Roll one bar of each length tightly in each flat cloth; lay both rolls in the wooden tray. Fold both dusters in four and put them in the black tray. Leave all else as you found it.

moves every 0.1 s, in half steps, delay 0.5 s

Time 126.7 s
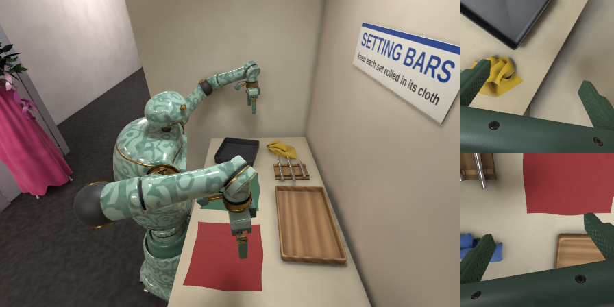C535 R498636346500600500485500599110e427583331 L524634556501600501486499599110e459605574

hold
E509497
E533491
E567482
E600474
E624468
E632465
E625467
E602473
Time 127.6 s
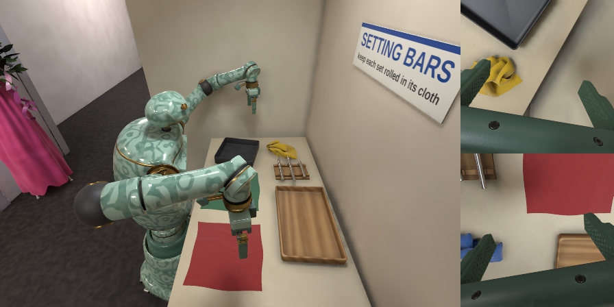C535 R498635346500600500485500599110e427583331 L524634556501600501486499599110e459605574

E567483
hold
hold
hold
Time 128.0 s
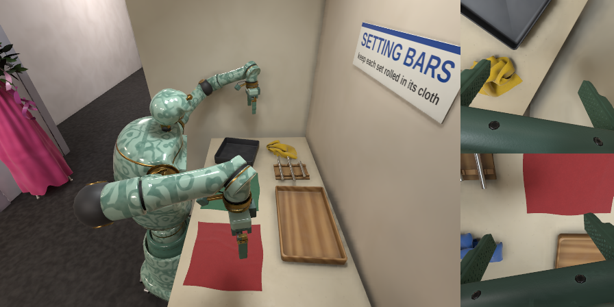C535 R498636346500600500485500599110e427583331 L524634556501600501486499599110e459605574

hold
hold
hold
hold
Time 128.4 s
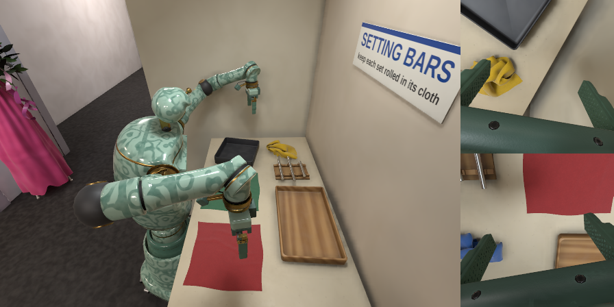C535 R498636346500600500485500599110e427583331 L524634556501600501486499599110e459605574

B497497492
B490492475
R497500495 L497496495 B483486457
B479483447
B479483447
B483486456
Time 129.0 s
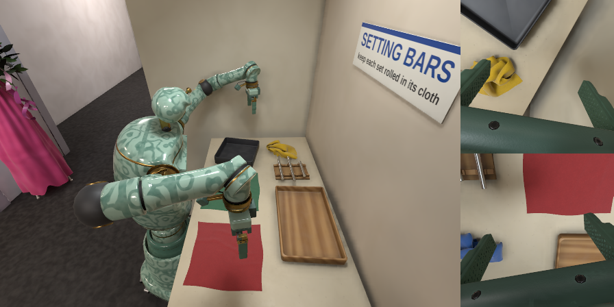C535 R498635346499600500486500599110e427583331 L524634556501600501486499599110e459605574

B490491473
hold
hold
hold
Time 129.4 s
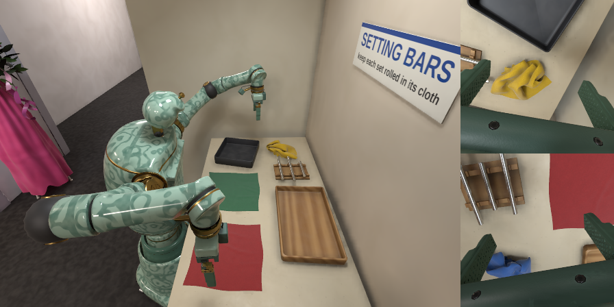C535 R477636327499600500498500600110e409582323 L530634532501600501499499600110e466605561

hold
hold
hold
hold
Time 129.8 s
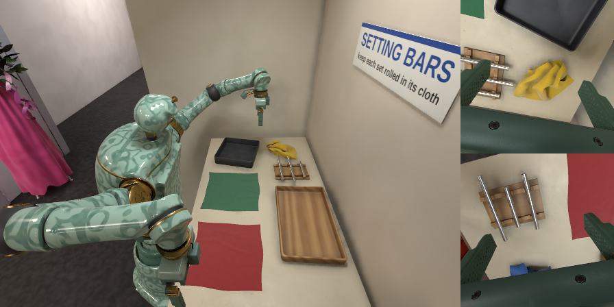C535 R466636319499600500505500600110e394583318 L532635521501600501506499600110e472605551

hold
hold
L509510487500514498494
L522524476502528498488
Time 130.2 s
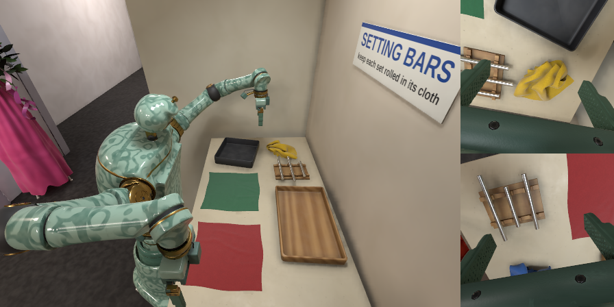C535 R466636319499600500505500600110e394583319 L532634520501600501506499600110e471605551

L529530470502536498500
L527528470502536498495
L527528470502536496500
L527528470502536496494
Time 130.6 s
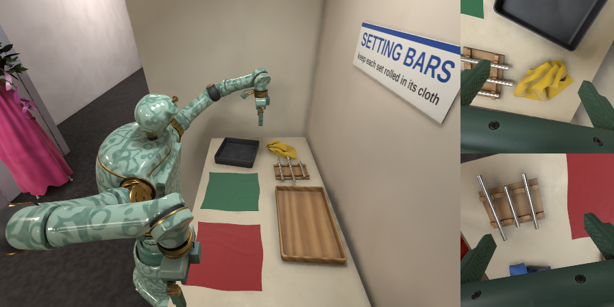C535 R466636319499600500505500600110e394583319 L532634520501600501506499600110e471605551

L527528470500534496500
L527528470500536496494
L526528472502534496500
L527528470502536496494
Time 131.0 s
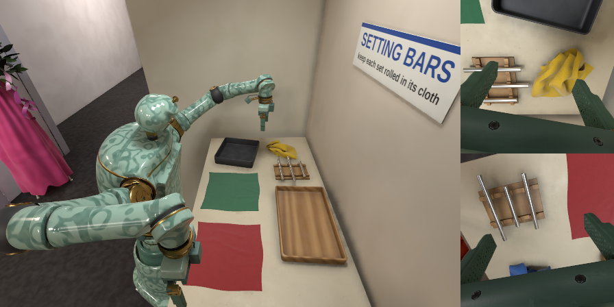C535 R466636319499600500505500600110e394583319 L538641514502600502532497595093e476607547

L527528470502536496500
L526528472502534496494
L527530470502534496500
L529528470502536496494
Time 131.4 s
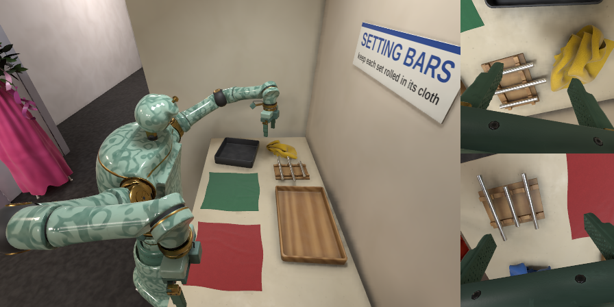C535 R466635319499600500505500600110e394582319 L545648507505600503558495582081e481610541

L527528470502536498500
L527528470502534498495
L527530470500534496500
L527528470500534496494
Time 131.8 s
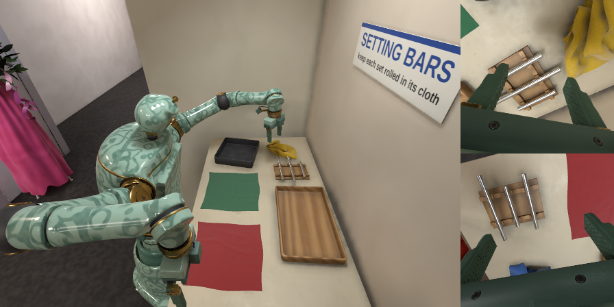C535 R466636319499600500505500600110e394582319 L550653502507600503574492567069e485612537

L527528470502536496500
L527528470502536496494
L527528470502536496500
L527528470502534496494
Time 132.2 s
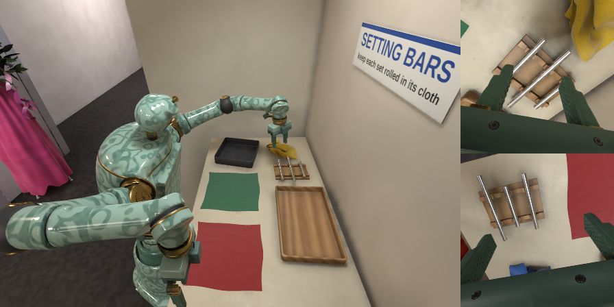C535 R466636319499600500505500600110e394582319 L556659495509600503589491545058e489615531

L527526470502534496500
L524526472500532496500
L515516483500520496500
L504504494500508498500
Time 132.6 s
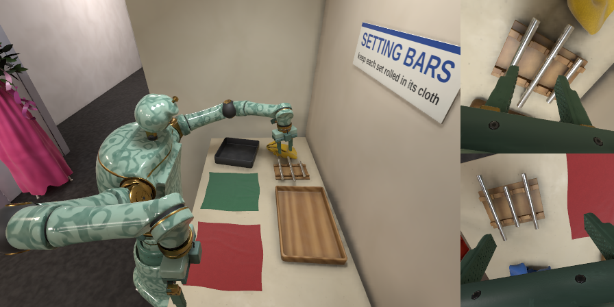C535 R466636319499600500505500600110e394583319 L563666488512599501598488516046e493619522

hold
L498498500
hold
hold
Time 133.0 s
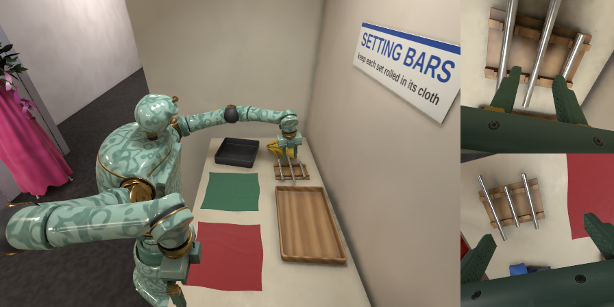C535 R466636319499600500505500600110e394582319 L568671483514599499599486496040e495622516

L502522500
L506546501500500500497
L506556499
L506556499
L506554499
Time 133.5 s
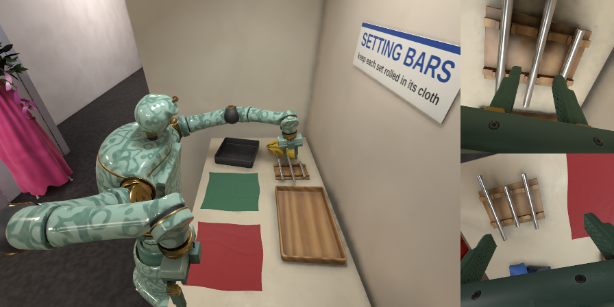C535 R466636319499600500505500600110e394582319 L568672483514599499599486494040e495622515

L506550499
L502532500
hold
L500498502
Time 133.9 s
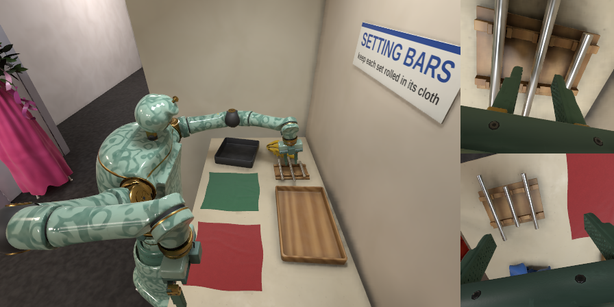C535 R466636319499600500505500600110e394583319 L569681483514599499599486494037e496627514

L500498500
hold
hold
hold
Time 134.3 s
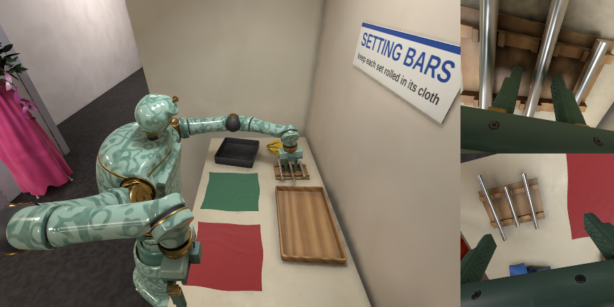C535 R466636319499600500505500600110e394583319 L570690482514599499599486494037e496632512

hold
L498496500
hold
hold
hold
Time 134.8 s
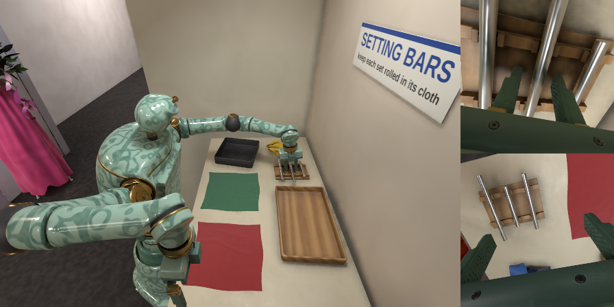C535 R466636319499600500505500600110e394583319 L570689482514599499599486494037e496632512

L500500502500500500494
hold
L498498500500500500494
hold
L500498500500500500494
hold
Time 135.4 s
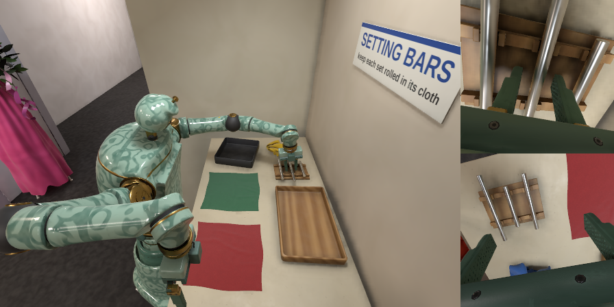C535 R466636319499600500505500600110e394583319 L570689482514599499599486494037e496632512

hold
hold
L498500500500500500494
hold
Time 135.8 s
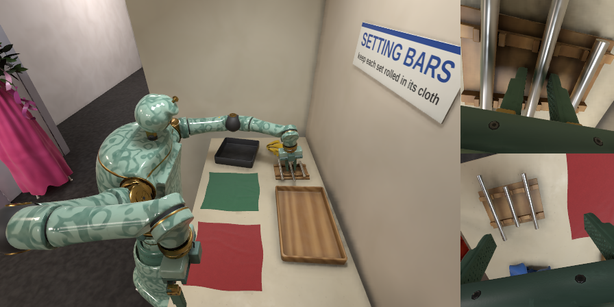C535 R466636319499600500505500600110e394583319 L570689482514599499599486494026e496632512

L498500500500500500495
hold
L500498500500500500495
hold
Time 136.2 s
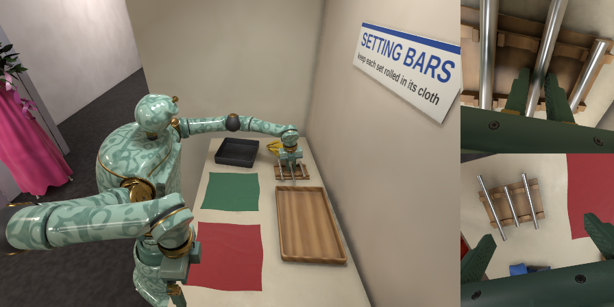C535 R466636319499600500505500600110e394583319 L570689482514599499599486494014e496632512

hold
hold
L494456499
L484416497
L457412486
